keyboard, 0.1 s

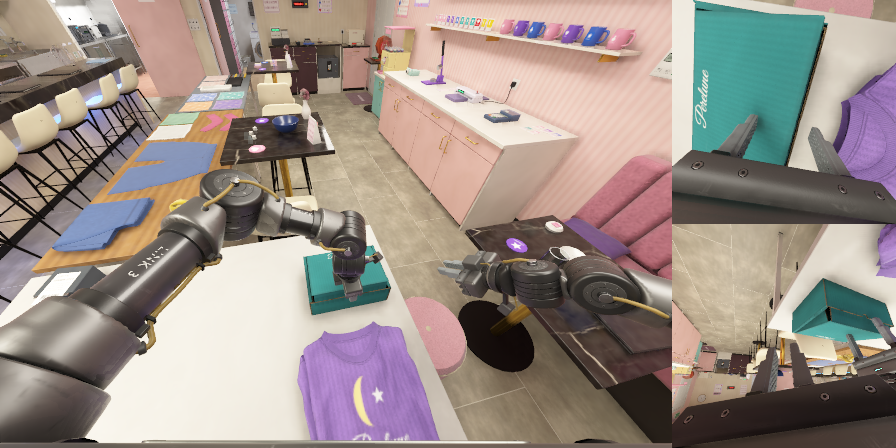R 307 529 357, -40 67 63, -72 19 -66, 18. L 43 634 360, 6 98 21, 20 20 -96, 71. Base. Head 0 45. Camera 756, 0 71 71, 100 0 0

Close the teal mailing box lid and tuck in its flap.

L> f4 k1 x1
